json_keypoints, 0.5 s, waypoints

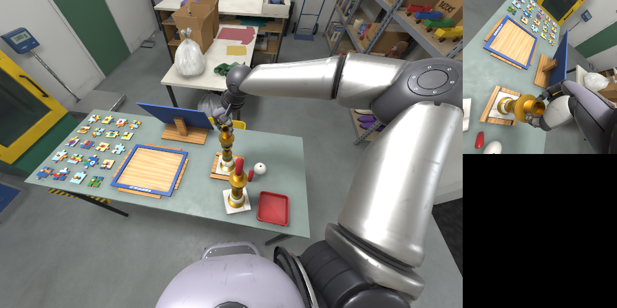R 490 -22 264, -19 -21 -96, 66 69 -28, 16, tips 13 20 104, 13 59 105, 6 38 53, -9 36 47. Base. Head -5 57. Camera 121 -8 681, 55 -5 -84, -9 -100 0
{"arm": {"points": [513.3, 3.0, 379.0, 478.2, -34.3, 268.9, 502.2, -9.2, 258.7], "thumb": [13.4, 19.6, 104.3], "index": [13.3, 59.1, 105.2], "middle": [5.5, 37.7, 52.9], "ring": [-9.0, 35.9, 47.1]}, "base": [0.0, 0.0, 0.000], "head": [-0.091, 0.988]}

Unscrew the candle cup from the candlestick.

{"arm": {"points": [471.2, 4.8, 379.8, 494.0, -32.0, 267.3, 483.3, -14.7, 261.5], "thumb": [12.7, 33.2, 100.6], "index": [15.1, 44.7, 101.3], "ring": [-9.1, 35.9, 47.0]}, "base": [-0.1, -0.1, 0.000], "head": [-0.089, 0.985]}
